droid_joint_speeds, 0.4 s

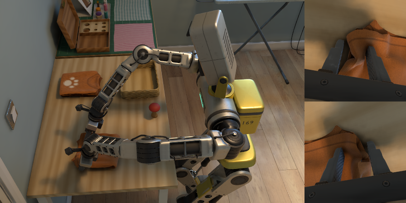R joints 103 7 -140 66 -70 36 61, 620 -84 21, 39 9 -92, -11 -98 -14, 40. L joints 99 9 -133 59 -66 39 38, 632 76 22, 36 -17 -92, -11 -98 14, 39. Torso joints 378. Base. Camera 382 918 1271, -5 -69 -72, -100 7 0

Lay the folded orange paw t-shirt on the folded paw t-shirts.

[-0.03, -0.01, 0.01, -0.04, 0.00, 0.00, -0.02, 0.63, -0.01, 0.00, 0.00, -0.02, 0.00, 0.00, -0.01, 0.65, 0.000, 0.000, 0.000, 0.000]
